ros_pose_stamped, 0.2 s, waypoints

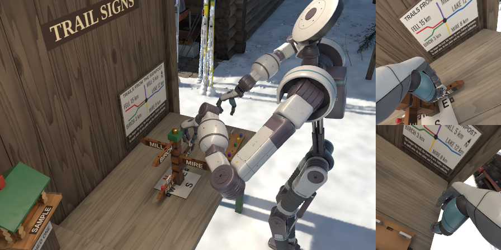R 532 -278 154, 1 0 -100, 100 0 1, 52, tips 21 22 154, 30 94 155, 6 94 154. L 577 167 210, 0 0 -100, -100 -1 0, 0, tips 21 -48 153, 29 -69 154, 6 -68 154. Base. Camera -112 1559 1347, 38 -74 -56, -90 -43 -3
right_pose: {position: {x: 0.5318, y: -0.2779, z: 0.1540}, orientation: {x: 0.706, y: 0.708, z: 0.004, w: 0.002}}
right_gripper: {position: 0.0519}
right_thumb: {thumb_x: 0.0211, thumb_y: 0.0218, thumb_z: 0.1535}
right_index: {index_x: 0.0300, index_y: 0.0939, index_z: 0.1549}
right_middle: {middle_x: 0.0062, middle_y: 0.0943, middle_z: 0.1544}
left_pose: {position: {x: 0.5771, y: 0.1671, z: 0.2096}, orientation: {x: -0.710, y: 0.704, z: 0.001, w: 0.001}}
left_gripper: {position: 0.0000}
left_thumb: {thumb_x: 0.0214, thumb_y: -0.0480, thumb_z: 0.1526}
left_index: {index_x: 0.0290, index_y: -0.0686, index_z: 0.1538}
left_middle: {middle_x: 0.0064, middle_y: -0.0680, middle_z: 0.1545}
base: {forward: 0.0000, left: 0.0000, turn_left: 0.000}

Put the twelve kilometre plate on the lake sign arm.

right_pose: {position: {x: 0.5314, y: -0.2781, z: 0.1534}, orientation: {x: 0.706, y: 0.708, z: 0.004, w: 0.002}}
right_gripper: {position: 0.0518}
right_thumb: {thumb_x: 0.0211, thumb_y: 0.0219, thumb_z: 0.1536}
left_pose: {position: {x: 0.5953, y: 0.1972, z: 0.2076}, orientation: {x: -0.710, y: 0.704, z: 0.001, w: 0.002}}
left_gripper: {position: 0.0005}
left_thumb: {thumb_x: 0.0244, thumb_y: -0.0741, thumb_z: 0.1420}
left_index: {index_x: 0.0289, index_y: -0.0527, index_z: 0.1471}
left_middle: {middle_x: 0.0068, middle_y: -0.0580, middle_z: 0.1496}
base: {forward: 0.0000, left: 0.0001, turn_left: 0.000}
